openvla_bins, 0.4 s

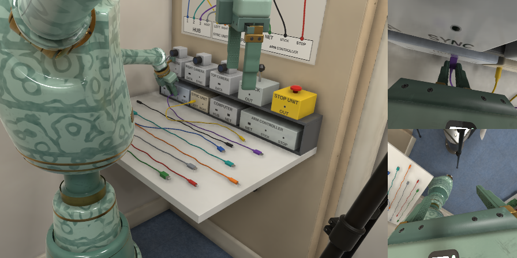R 77 -97 587, -3 90 43, 10 43 -90, 110. L -96 -172 1651, 32 67 67, 68 33 -65, 16. Base. Camera 611, 4 -90 -43

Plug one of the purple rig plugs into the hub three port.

128 128 128 128 128 128 255 122 130 123 128 129 129 74 128 128 128
